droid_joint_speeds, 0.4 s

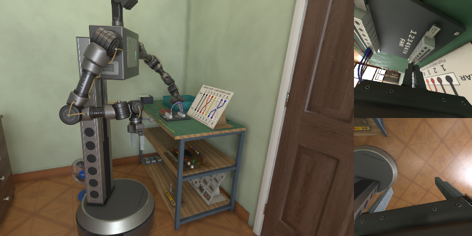R joints -29 9 -3 133 -35 -100 6, 224 -274 805, 11 -19 -98, 56 -80 22, 110. L joints 40 74 -84 100 -14 6 52, 440 390 849, 41 -54 -73, 80 60 0, 5. Torso joints 833. Base. Camera 459 -1265 1265, -3 96 -28, 100 5 5

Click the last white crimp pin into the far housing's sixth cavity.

[0.00, 0.00, 0.00, 0.00, 0.00, 0.00, 0.00, 0.00, -0.03, -0.03, -0.01, -0.06, 0.03, 0.02, -0.02, 1.00, 0.000, 0.000, 0.000, 0.000]
